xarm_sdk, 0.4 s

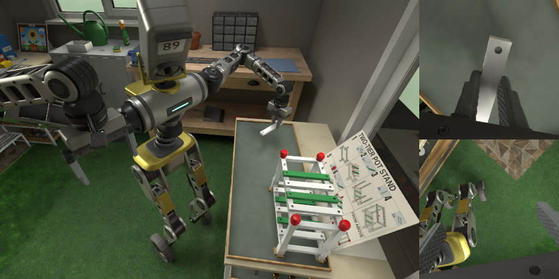R 247 -319 474, 0 0 -100, 0 -100 0, 110. L 265 485 155, 0 0 -100, 99 -14 0, 21. Base. Camera 651 -405 844, -53 54 -66, 72 69 -1
right.set_servo_cartesian([247.0, -318.7, 473.9, 180.0, 0.0, 0.0])
right.set_gripper_position(850)
left.set_servo_cartesian([265.1, 485.2, 155.4, -179.8, -0.2, 81.9])
left.set_gripper_position(162)
base.move(0.0, 0.0, 0.0)

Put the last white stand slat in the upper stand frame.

right.set_servo_cartesian([247.0, -318.4, 473.8, 180.0, 0.0, 0.0])
left.set_servo_cartesian([325.9, 414.6, 218.7, -179.7, 0.0, 124.3])
left.set_gripper_position(0)
